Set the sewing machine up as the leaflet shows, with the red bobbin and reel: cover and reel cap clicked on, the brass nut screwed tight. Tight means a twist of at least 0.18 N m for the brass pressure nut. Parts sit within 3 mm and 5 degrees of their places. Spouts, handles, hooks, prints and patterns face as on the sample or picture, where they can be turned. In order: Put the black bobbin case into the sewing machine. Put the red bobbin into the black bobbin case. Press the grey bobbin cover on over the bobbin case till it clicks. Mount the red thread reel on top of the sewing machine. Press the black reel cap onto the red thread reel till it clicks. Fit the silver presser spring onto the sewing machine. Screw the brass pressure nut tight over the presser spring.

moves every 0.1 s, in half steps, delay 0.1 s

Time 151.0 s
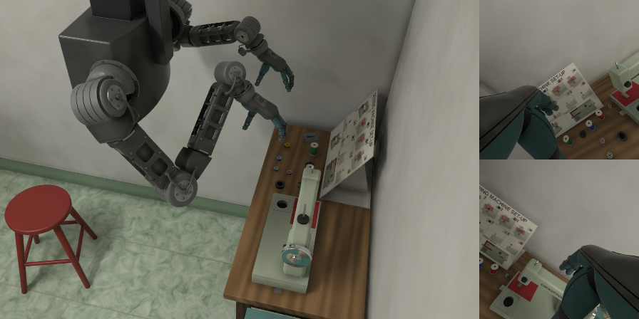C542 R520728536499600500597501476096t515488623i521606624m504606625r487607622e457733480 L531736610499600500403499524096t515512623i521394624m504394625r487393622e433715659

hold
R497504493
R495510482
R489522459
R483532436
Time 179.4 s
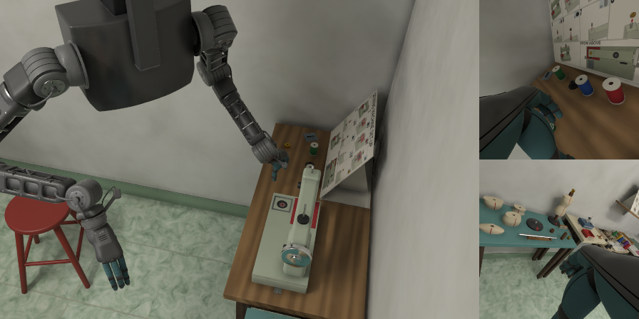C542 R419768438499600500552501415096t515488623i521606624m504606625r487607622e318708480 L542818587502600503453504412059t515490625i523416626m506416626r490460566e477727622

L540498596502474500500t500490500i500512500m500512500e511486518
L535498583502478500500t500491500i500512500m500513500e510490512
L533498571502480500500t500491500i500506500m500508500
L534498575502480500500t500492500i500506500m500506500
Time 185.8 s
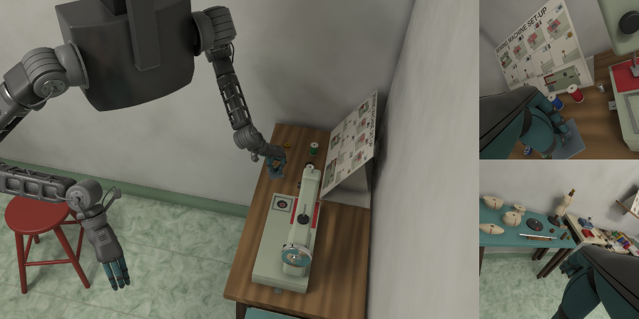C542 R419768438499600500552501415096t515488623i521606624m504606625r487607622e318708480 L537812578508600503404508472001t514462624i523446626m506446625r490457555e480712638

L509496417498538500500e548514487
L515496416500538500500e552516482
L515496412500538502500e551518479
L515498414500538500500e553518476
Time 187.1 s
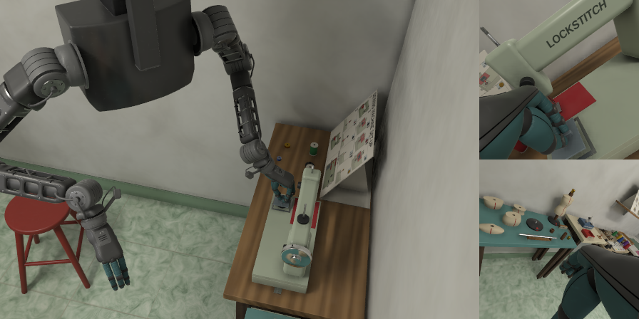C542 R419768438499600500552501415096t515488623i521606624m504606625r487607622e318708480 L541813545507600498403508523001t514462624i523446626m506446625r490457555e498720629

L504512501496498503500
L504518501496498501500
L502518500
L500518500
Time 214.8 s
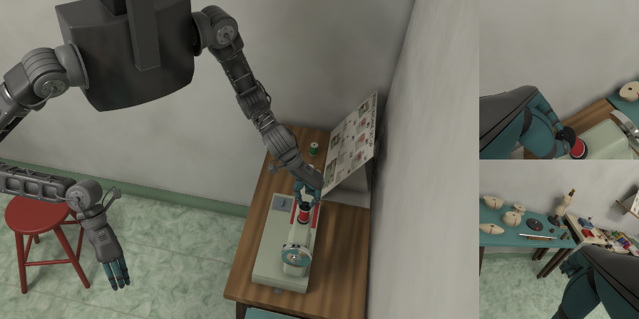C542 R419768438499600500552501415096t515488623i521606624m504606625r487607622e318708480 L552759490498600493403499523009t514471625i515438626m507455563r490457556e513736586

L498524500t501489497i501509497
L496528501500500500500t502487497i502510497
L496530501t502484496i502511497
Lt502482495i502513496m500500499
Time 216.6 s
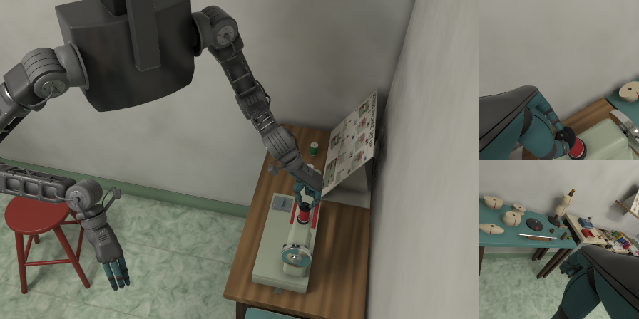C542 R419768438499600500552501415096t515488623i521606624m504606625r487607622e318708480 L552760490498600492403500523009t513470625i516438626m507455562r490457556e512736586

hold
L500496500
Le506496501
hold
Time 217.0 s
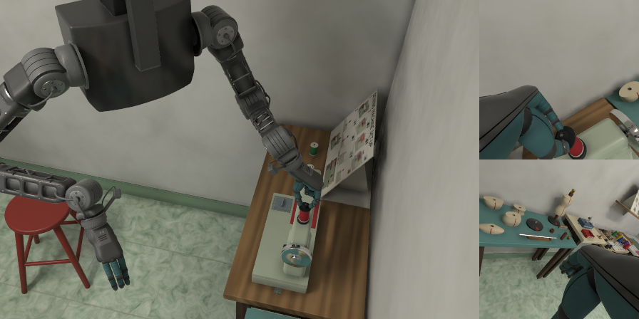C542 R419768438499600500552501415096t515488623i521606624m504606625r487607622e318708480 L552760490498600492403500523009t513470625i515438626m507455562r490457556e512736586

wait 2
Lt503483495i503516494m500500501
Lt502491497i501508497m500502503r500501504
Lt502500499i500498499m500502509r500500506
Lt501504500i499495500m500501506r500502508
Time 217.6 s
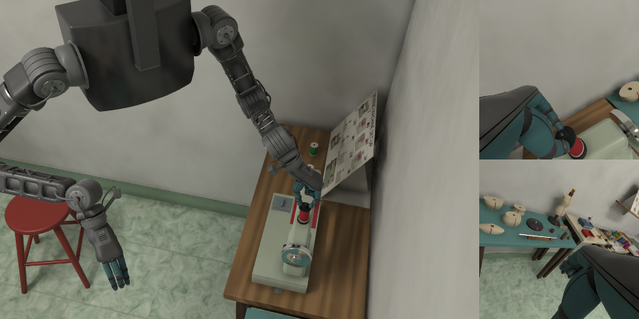C542 R419768438499600500552501415096t515488623i521606624m504606625r487607622e318708480 L552760490498600492403500523008t514470625i516438626m507456564r490457557e513736587

Lm500500504r500502506
Lm500500502
Lm500500502
Lm499500502
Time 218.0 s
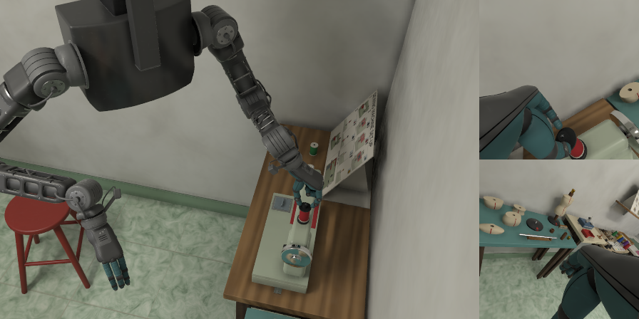C542 R419768438499600500552501415096t515488623i521606624m504606625r487607622e318708480 L552759490498600492403500523013t515473625i515433626m507457571r490460565e513736586

Lm499500502
Lm500500502
Lm500499502
L500498500
L500488502
L504478509
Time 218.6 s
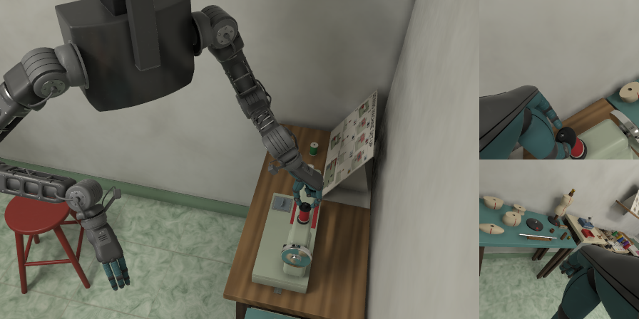C542 R419768438499600500552501415096t515488623i521606624m504606625r487607622e318708480 L552759490498600492403500523014t515474625i515433626m506456574r490460566e513736586

L516474534
L529478562t500499500i500501500
L540488588502500500500
L545498602
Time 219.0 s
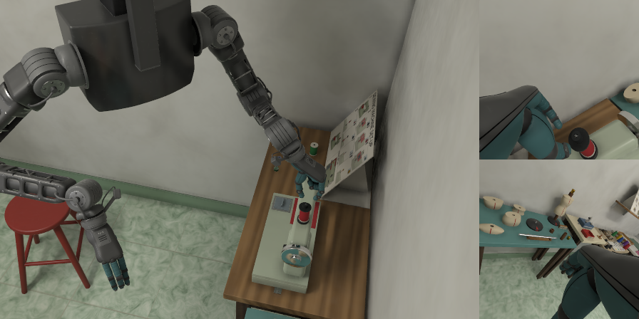C542 R419768438499600500552501415096t515488623i521606624m504606625r487607622e318708480 L555755496498600492403500523014t515474625i515433626m506456574r490460566e514735591

L550506607504500499500
L552514608e487462596
L553522604e480460591
L551528601502498500500e474462580
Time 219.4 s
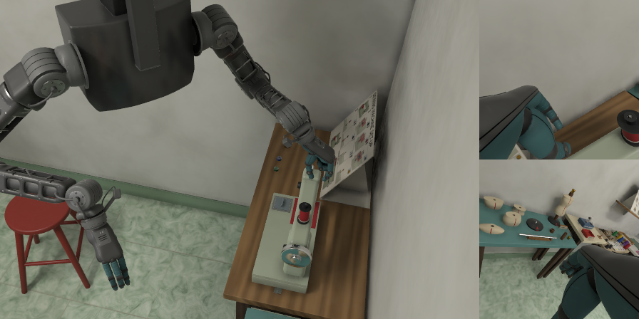C542 R419768438499600500552501415096t515488623i521606624m504606625r487607622e318708480 L563755514498600494403500523013t515473625i515433626m506456574r490460566e512729610

L546530587
L540530572
L533532561502500498500
L529538558
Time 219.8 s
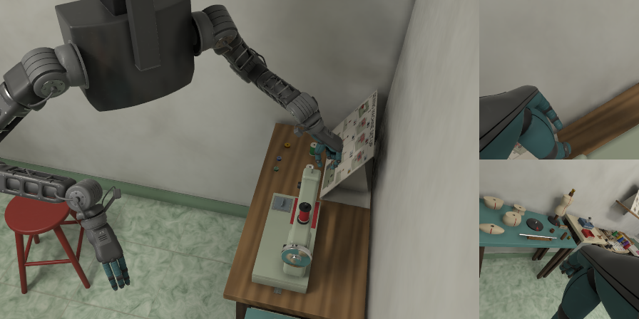C542 R419768438499600500552501415096t515488623i521606624m504606625r487607622e318708480 L574761535498600495403500523013t515473625i515433626m506456574r490460566e507722623

L528556562504500499500
L524576567
L513594563e471492519
L501604553502500498500e469500510
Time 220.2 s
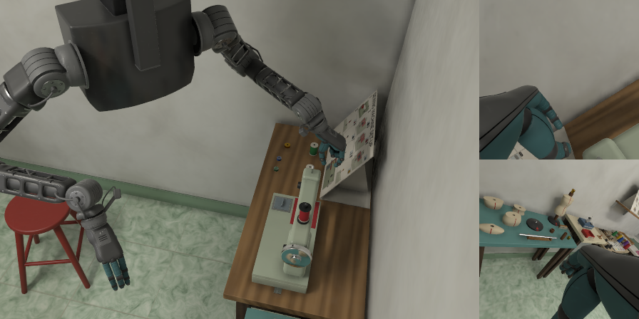C542 R419768438499600500552501415096t515488623i521606624m504606625r487607622e318708480 L579772547499600497403500523013t515473625i515433626m506456574r490460566e502719629

L488610537e469512496
L480612526504500499500e467522484
L475614521e469528475
L475614517e470530471
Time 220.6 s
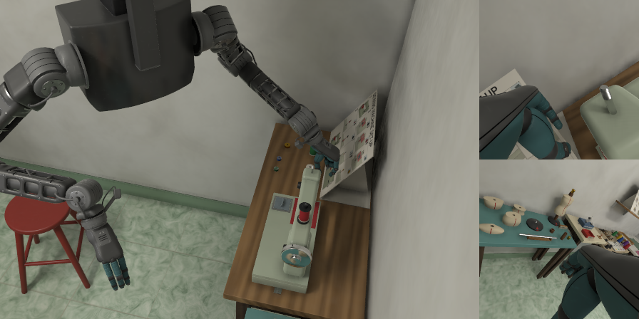C542 R419768438499600500552501415096t515488623i521606624m504606625r487607622e318708480 L578793556499600498403500523013t515473625i515433626m506456574r490460566e496721629

L476608514502500498500e474530468
L478596512
L485570509
L492546503
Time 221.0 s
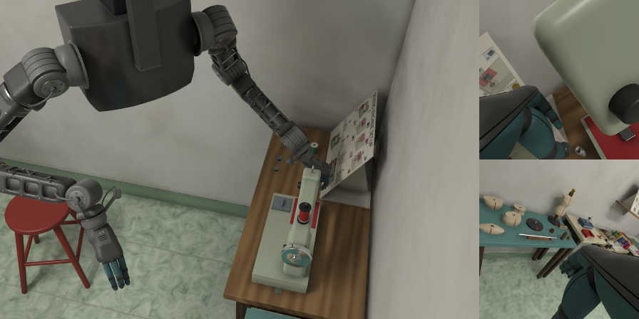C542 R419768438499600500552501415096t515488623i521606624m504606625r487607622e318708480 L573815559500600500403500523013t515473625i515433626m506456574r490460566e491727623

L500520502
L500508500
L500500500
hold
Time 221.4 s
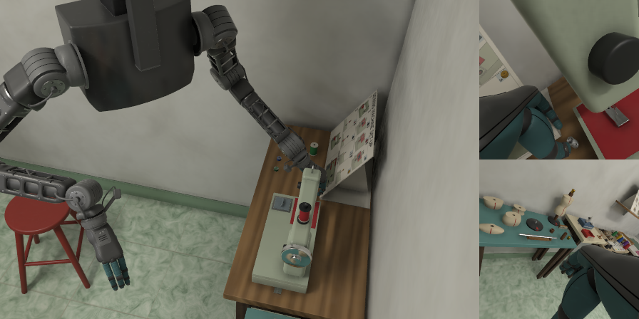C542 R419768438499600500552501415096t515488623i521606624m504606625r487607622e318708480 L572821560500600499403500523013t515473625i515433626m506456574r490460566e490729620

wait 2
L500506500
L500514500
L500526498
L500532498
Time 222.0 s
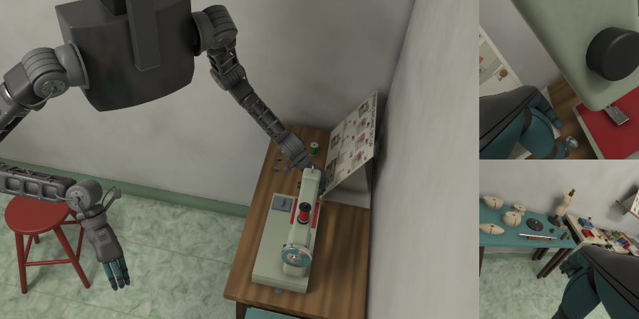C542 R419768438499600500552501415096t515488623i521606624m504606625r487607622e318708480 L572822560500600499403500523013t515473625i515433626m506456574r490460566e490729619

L500528498
L500520500t500494500i500506500
L500512502
L500510500t500495500i500506500
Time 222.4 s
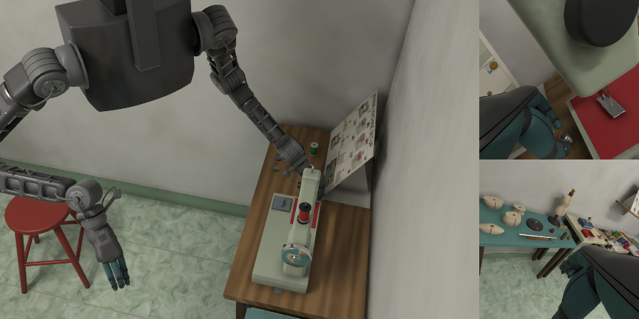C542 R419768438499600500552501415096t515488623i521606624m504606625r487607622e318708480 L572827560500600499403500523011t515472625i515434626m506456574r490460566e490731616

Lt500495500i501506500
Lt500495500i501506500
Lt500499499i500503499
Lt501495498i501506498m500500499
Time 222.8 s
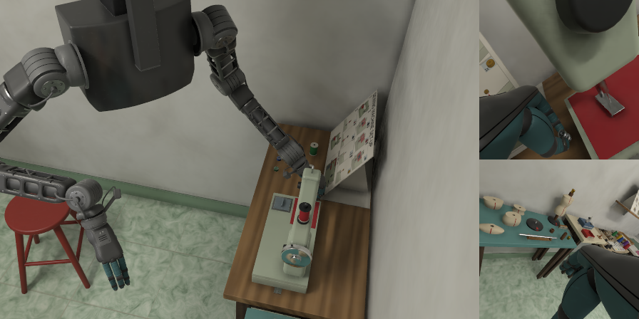C542 R419768438499600500552501415096t515488623i521606624m504606625r487607622e318708480 L572828559500600499403500523003t515466625i516441626m506456574r490460566e490732615

Lt501490496i502510496m500500497r500500497
Lt501487496i502511496
Lm500500497r500500497
Li501511496m500500497r500500497
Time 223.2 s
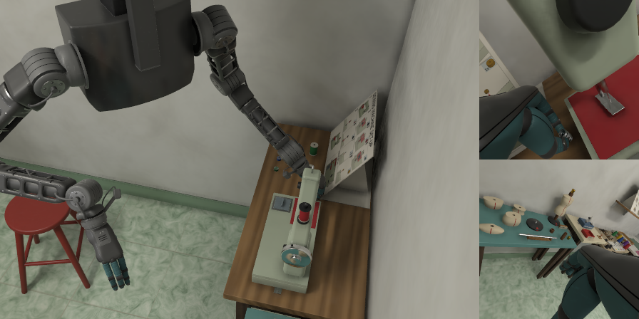C542 R419768438499600500552501415096t515488623i521606624m504606625r487607622e318708480 L572828560500600499403500523000t515465624i516443625m506456572r490460563e490732615

Lm500500497
L500494500t502488496i502511496m500500497r500499497
L500482500m500500497r500499497
L502462502500498500500m500500497
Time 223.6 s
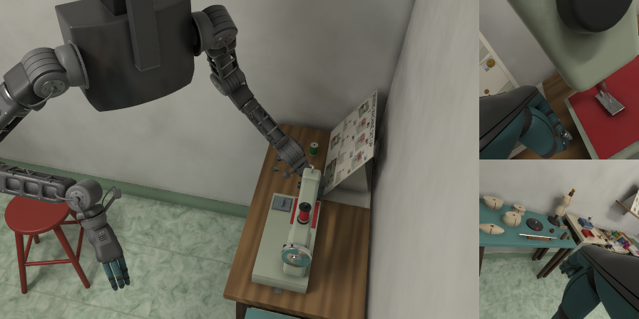C542 R419768438499600500552501415096t515488623i521606624m504606625r487607622e318708480 L572828560500600499403500523000t515465624i516443625m506456569r490459560e490732615

L502436502500496500500i502512496m500500497r500499498
L504414499500492500500e497476537
L504398497500490500500m500500497r500499498
L503390493500488500500
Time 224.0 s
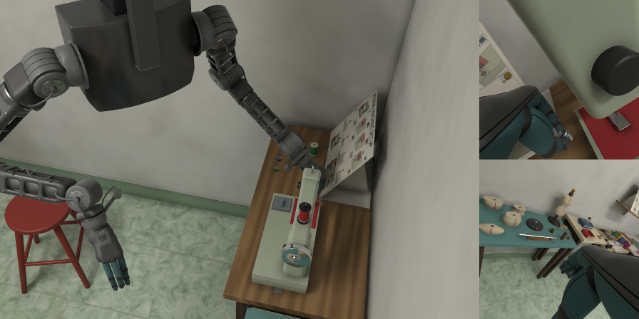C542 R419768438499600500552501415096t515488623i521606624m504606625r487607622e318708480 L572817560500600499402500520000t515464624i516443625m506456565r490458557e489728621

L498390490498484500500
L496392487498482500500
L493394485498480502500e490498502
L493406485498482502500e497502496
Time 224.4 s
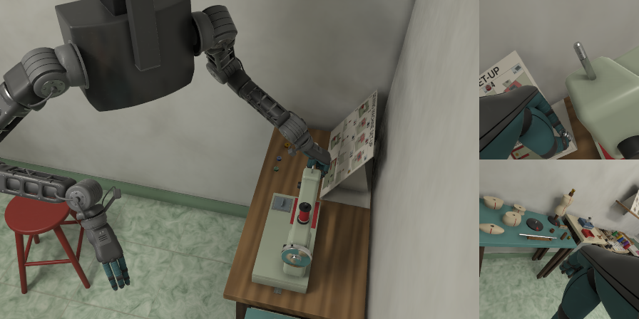C542 R419768438499600500552501415096t515488623i521606624m504606625r487607622e318708480 L572795558501600498400501510000t516464624i516443625m506456563r490458556e486726625

L493424485498484500500e499506492
L494434487500484500500e500510488
L491432483500484500500e503512483
L490422477498482500500e506516477
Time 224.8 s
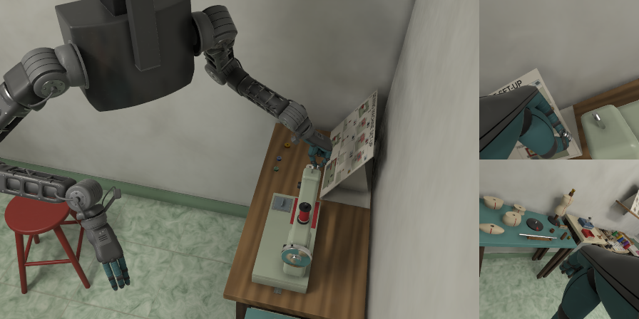C542 R419768438499600500552501415096t515488623i521606624m504606625r487607622e318708480 L571778555500600498400500498000t516464624i516443625m506456563r490458556e485726624

L487412472498478500500e512522465
L482418469498476500500e517526458
L479440465498480502500
L477464465498484502500
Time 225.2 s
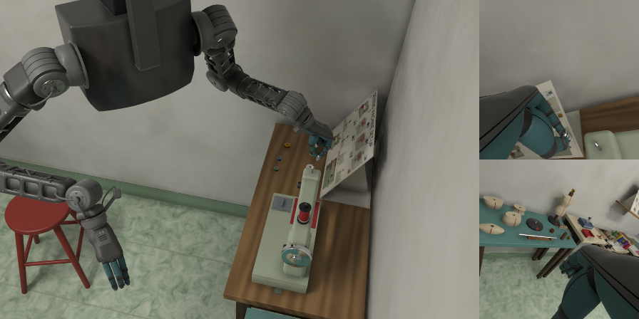C542 R419768438499600500552501415096t515488623i521606624m504606625r487607622e318708480 L568762550501600496401500483000t516464624i516443625m506456563r490458556e487730618

L479480465500486500500
L482494469500488500500
L486504478500492500500
L492508487
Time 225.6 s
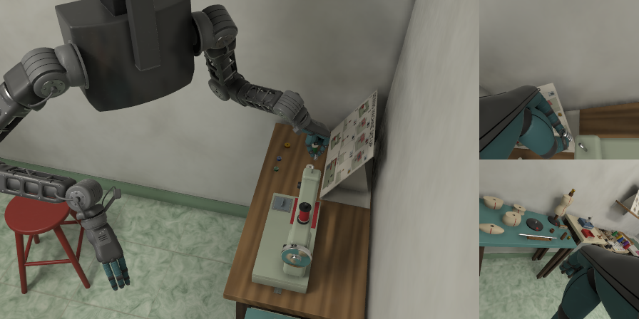C542 R419768438499600500552501415096t515488623i521606624m504606625r487607622e318708480 L564757543501600496404500473000t516464624i516443625m506456563r490458556e489734610

L495506495500498502500
L500502498
hold
hold
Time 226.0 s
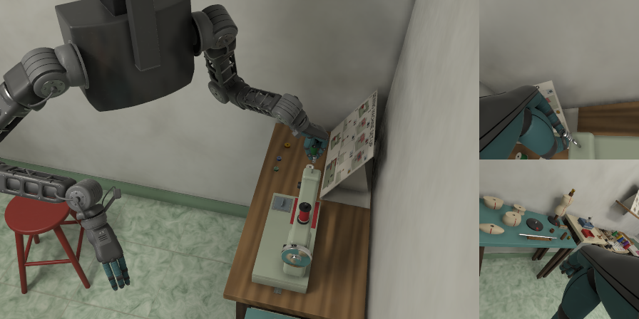C542 R419768438499600500552501415096t515488623i521606624m504606625r487607622e318708480 L563758541500600496404499471000t516464624i516443625m506456563r490458556e489735608

L500508500500500498500
L500516500501500496500
L500522500501500496500
L500522500
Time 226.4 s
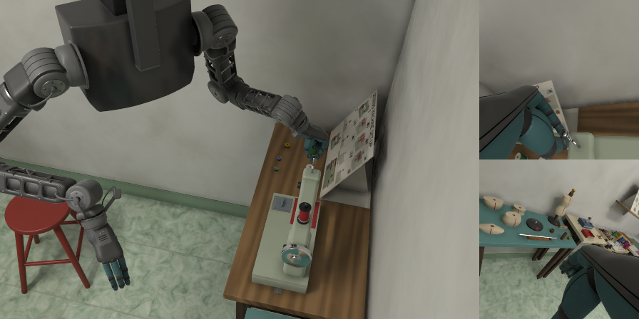C542 R419768438499600500552501415096t515488623i521606624m504606625r487607622e318708480 L563759541502600496404500471000t516464624i516443625m506456563r490458556e488735608

L500524500
L500526500
L500532500e497496507
L500536500
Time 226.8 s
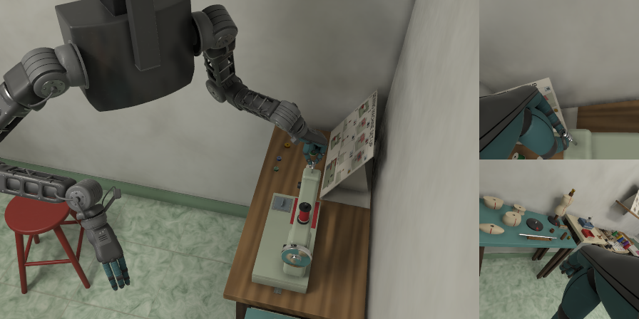C542 R419768438499600500552501415096t515488623i521606624m504606625r487607622e318708480 L563764541503600496404501471000t516464624i516443625m506456563r490458556e486735609

L500532500
L500522500
hold
hold
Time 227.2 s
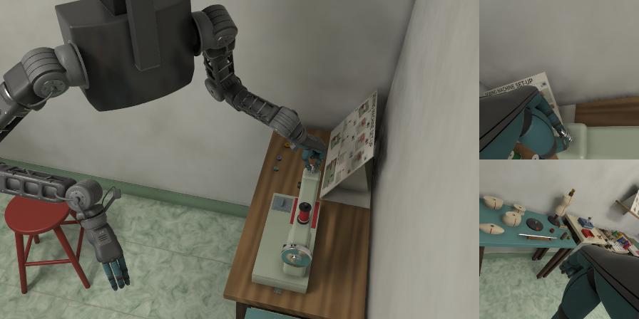C542 R419768438499600500552501415096t515488623i521606624m504606625r487607622e318708480 L563770541502600496404501471000t516464624i516443625m506456563r490458556e486735610

hold
Lt501494498i501506498
Lt499500500i500501500
Lt500502500i500498500
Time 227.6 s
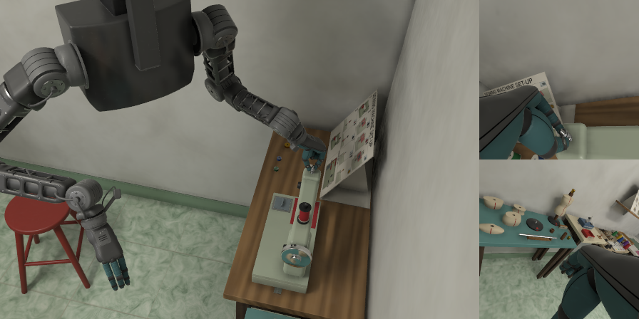C542 R419768438499600500552501415096t515488623i521606624m504606625r487607622e318708480 L563770541503600496404501471000t516465624i516443625m506456563r490458556e485735610

L500502500t500504500i499496500
Lt500507500i499491500m500500502r500501502
Li499492500m500503504r500501505
Lt500503500m500501507r500502507
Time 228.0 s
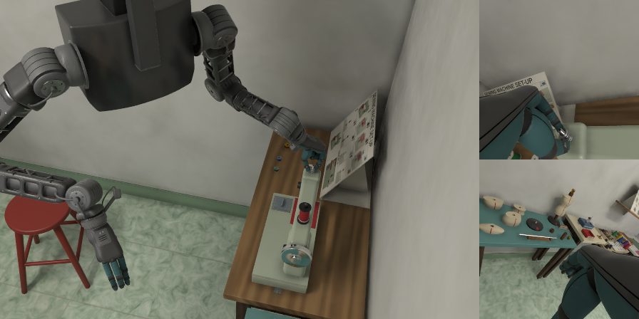C542 R419768438499600500552501415096t515488623i521606624m504606625r487607622e318708480 L563770541503600496404501471007t515469624i515438626m506456563r490458556e485735610

Li500499500m500500504r500502506
Lm500500503r500501505
Lm500500502
Lm500500502
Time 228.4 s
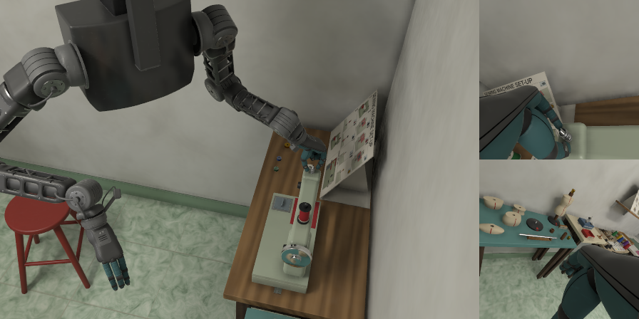C542 R419768438499600500552501415096t515488623i521606624m504606625r487607622e318708480 L563770541503600496404501471012t515472624i515433626m506457569r490460564e485735610

Lm500500502
Lm500500502
L500498500m500500502
L500490502
L499482508m500499502
L499484527
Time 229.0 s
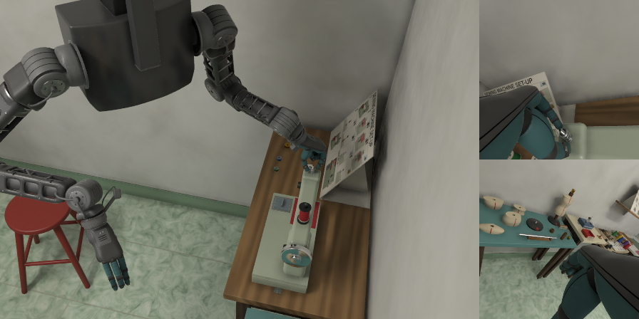C542 R419768438499600500552501415096t515488623i521606624m504606625r487607622e318708480 L563770541503600496404501471012t515472624i515434626m507458573r490460566e485735610

L495498550500498500500t500506501i500494500
L491520575502496500500e463470553
L490536591502494500500t500505500e457458567
L490546601e465444577
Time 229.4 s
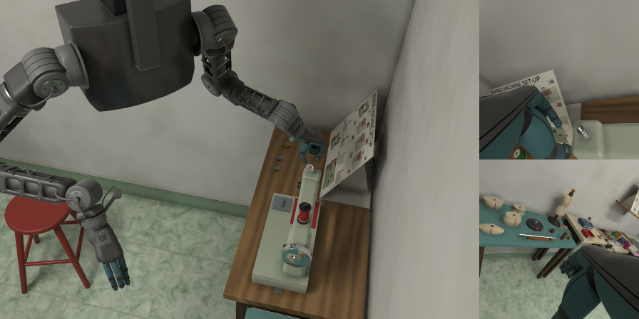C542 R419768438499600500552501415096t515488623i521606624m504606625r487607622e318708480 L562769550503600496405502470019t515477625i515429626m507457574r490460566e481731616

L490552601500496502500e469440575
L490556601500494502500e466444561
L491558597500494502500e461454542
L491558595502494500500e461460531
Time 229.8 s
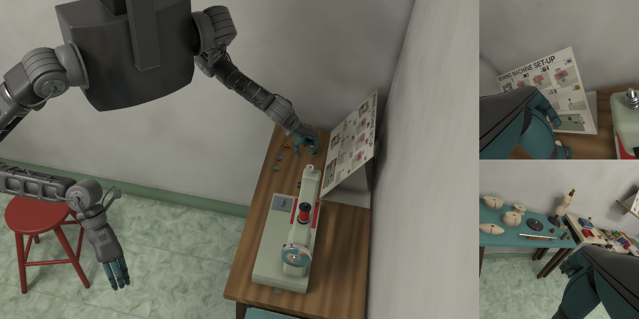C542 R419768438499600500552501415096t515488623i521606624m504606625r487607622e318708480 L560779570502600497406501467021t515479624i515428626m507457574r490460566e474720630

L490554589502496500500
L492548577500496500500
L493542564500496502500
L494544566
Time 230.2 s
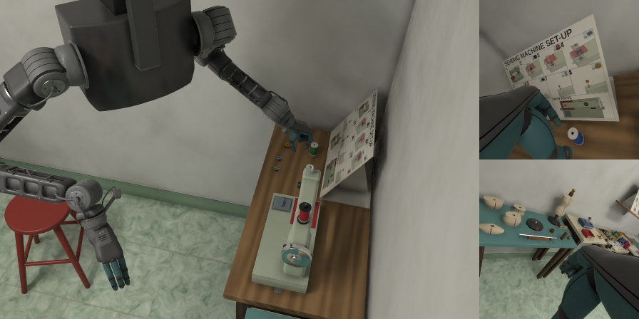C542 R419768438499600500552501415096t515488623i521606624m504606625r487607622e318708480 L559790588502600498407501464021t515479624i515428626m507457574r490460566e467713635

L492548579502496500500e486482511
L490556591502494500500e488482512
L491558595
L491558597500494502500
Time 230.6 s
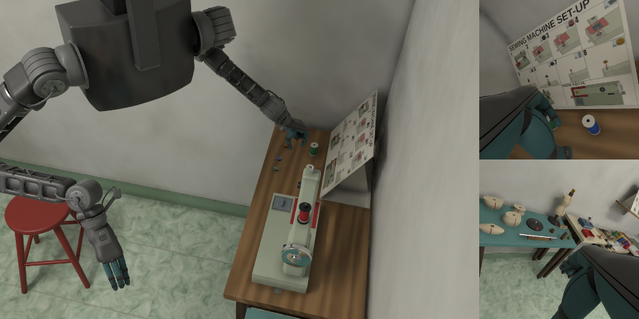C542 R419768438499600500552501415096t515488623i521606624m504606625r487607622e318708480 L557799603501600499408501461021t515479624i515428626m507457574r490460566e465710638

L490558599
L489556597502494500500
L491554597502494500500e509500503
L492552589
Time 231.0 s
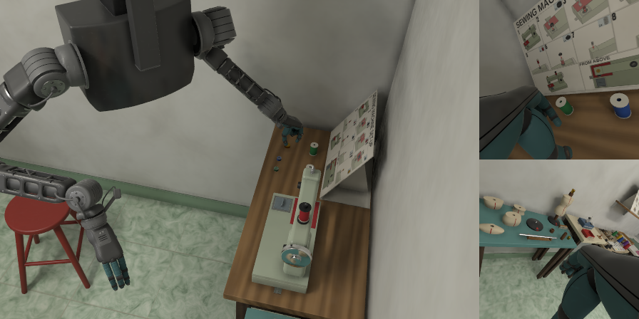C542 R419768438499600500552501415096t515488623i521606624m504606625r487607622e318708480 L555811623500600499409500458021t515479624i515428626m507457574r490460566e464709638

L494548578500496502500
L495540552
L496530525
L499516506
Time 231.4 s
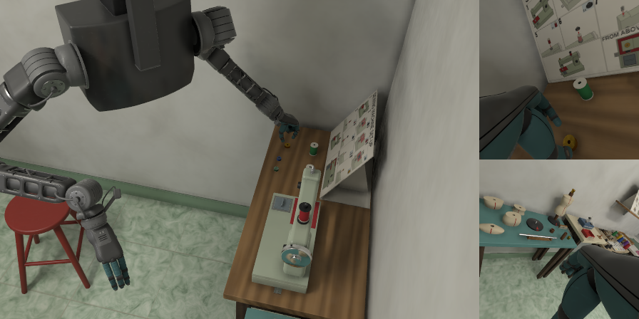C542 R419768438499600500552501415096t515488623i521606624m504606625r487607622e318708480 L554821639500600499411499455021t515479624i515428626m507457574r490460566e467710638

L500506500
hold
hold
L500508502
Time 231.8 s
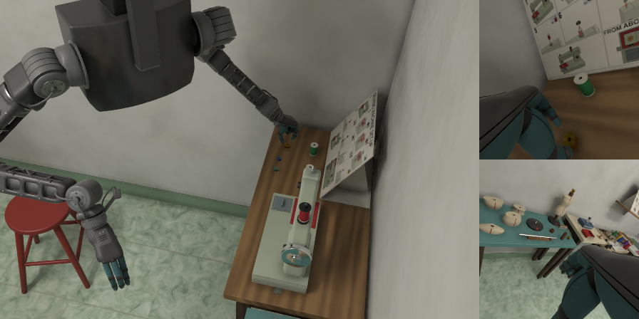C542 R419768438499600500552501415096t515488623i521606624m504606625r487607622e318708480 L554823640500600499411500455021t515479624i515428626m507457574r490460566e468711637

L502516502
L502524500
L504528497
L502528500
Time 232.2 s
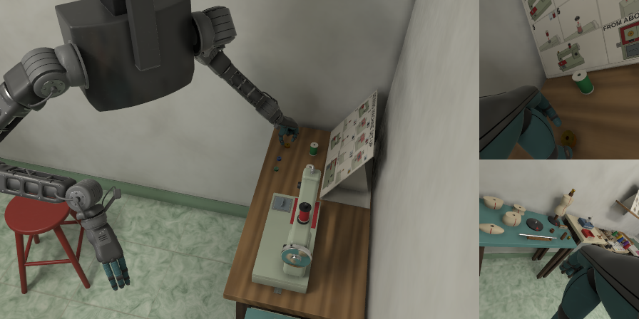C542 R419768438499600500552501415096t515488623i521606624m504606625r487607622e318708480 L554826640500600499411499455021t515479624i515428626m507457574r490460566e469713636

L500522500t500495500i500506500
L500514502
L500508500t500495500i500506500
Lt500496500i500506500
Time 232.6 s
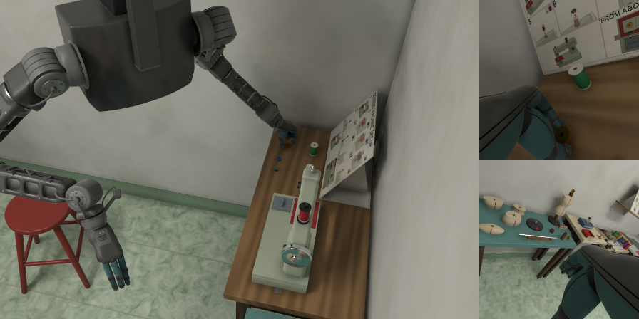C542 R419768438499600500552501415096t515488623i521606624m504606625r487607622e318708480 L554830640500600499411500455015t515474624i515433626m507457574r490460566e470716633

Lt500496500i500506500
Lt500496500i501507500
Lt500497499i501506498
Lt501490497i502512496m500500498r500499498
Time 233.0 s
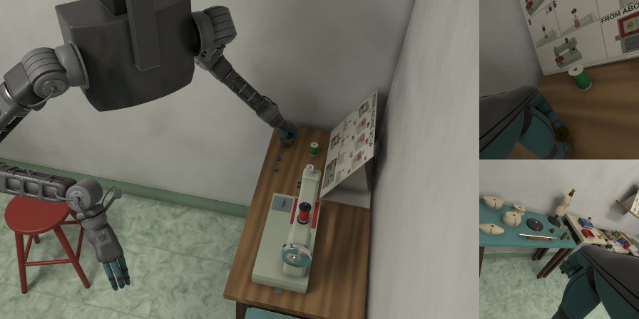C542 R419768438499600500552501415096t515488623i521606624m504606625r487607622e318708480 L555830640500600500411500455011t515472625i515436627m507457574r490460566e470717633

Lt501483495i502517494m500500497r500500497
Lt502482494m500500497
Lt502482495i503517494m500500497r500500497
Lm500500497r500500497
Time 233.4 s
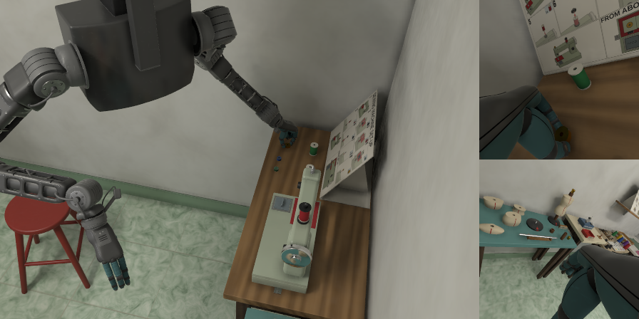C542 R419768438499600500552501415096t515488623i521606624m504606625r487607622e318708480 L554830640500600500411500455009t515471624i515438625m507456571r490460563e470717633

L500494498m500500497
L499482494m500500497r500499497
L502466479
L506448454m500500497r500499497e482478515
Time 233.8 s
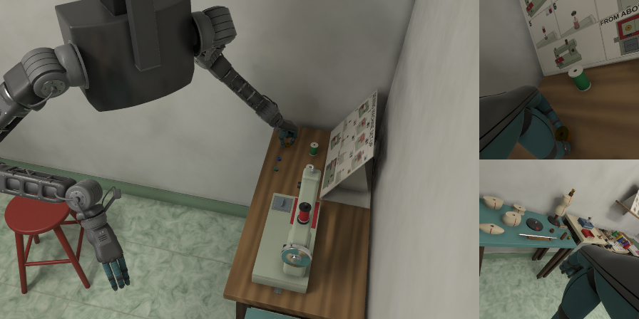C542 R419768438499600500552501415096t515488623i521606624m504606625r487607622e318708480 L554828639500600500411500455009t515471624i516438626m507456567r490459559e469716634

L509436427e480480512
L510432409500500498500m500500497r500499498e481486506
L509432403e484492501
L508430401
